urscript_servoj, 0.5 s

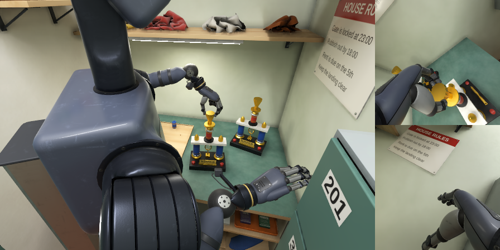R joints -11 12 -38 128 -70 -45 63, 468 -83 1138, 84 -2 -54, 53 -2 84, 96, tips 15 -12 123, 21 106 124, 4 106 125, -13 107 122, -28 104 102. L joints -22 67 26 117 81 -67 -14, 421 403 1123, -1 0 -100, -87 49 1, 38, tips 16 -21 124, 23 -74 125, 6 -74 125, -10 -41 64, -21 -39 58. Torso joints 878. Base. Camera 78 -360 1602, 24 80 -55, 96 -29 -1
servoj([-0.1906, 0.2169, -0.6642, 2.2389, -1.2263, -0.7778, 1.1006]) # right
rq_move(0) # right
set_thumb([0.015, -0.012, 0.123]) # right
set_index([0.021, 0.106, 0.124]) # right
set_middle([0.004, 0.106, 0.125]) # right
set_ring([-0.013, 0.107, 0.122]) # right
set_little([-0.028, 0.104, 0.102]) # right
servoj([-0.3767, 1.1696, 0.4586, 2.0474, 1.4125, -1.1639, -0.2528]) # left
rq_move(154) # left
set_thumb([0.016, -0.021, 0.124]) # left
set_index([0.023, -0.074, 0.125]) # left
set_middle([0.006, -0.074, 0.125]) # left
set_ring([-0.010, -0.041, 0.064]) # left
set_little([-0.021, -0.039, 0.058]) # left
set_torso([0.878])
set_base([0.000, 0.000, 0.0000])

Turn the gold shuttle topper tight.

servoj([-0.1890, 0.2160, -0.6640, 2.2373, -1.2247, -0.7782, 1.0991]) # right
servoj([0.1505, 1.2588, -0.0536, 1.7198, 1.8655, -1.4455, -1.1446]) # left
rq_move(196) # left
set_thumb([0.015, -0.036, 0.121]) # left
set_index([0.023, -0.066, 0.124]) # left
set_middle([0.006, -0.066, 0.123]) # left
set_ring([-0.010, -0.040, 0.058]) # left
set_little([-0.020, -0.040, 0.054]) # left
set_base([0.000, 0.000, 0.0004])
